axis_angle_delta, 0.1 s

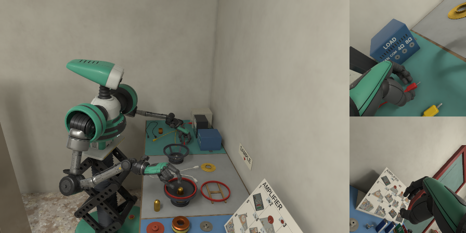R 534 -321 237, 76 -17 -63, 65 7 76, 29, tips 15 25 124, 23 68 125, 6 69 126, -10 40 66, -21 39 59. L 413 430 19, 6 -4 -100, -98 -21 -5, 21, tips 15 -29 124, 23 -65 125, 6 -65 125, -10 -40 66, -22 -39 60. Base. Camera 731 -1119 886, -23 89 -38, 97 26 2

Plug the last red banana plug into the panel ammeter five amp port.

right position: 0.0 0.0 0.0; gripper: 2.9; thumb: 0.0 0.0 0.0; index: 0.0 0.0 0.0; middle: 0.0 0.0 0.0; little: 0.0 0.0 0.0
left position: 0.0 0.0 -0.6; gripper: 2.1; thumb: 0.0 0.1 0.0; index: 0.0 -0.1 0.0; middle: -0.1 -0.1 0.0; ring: 0.0 0.0 0.0; little: 0.0 0.0 0.0
base: 0.0 0.0 0.0
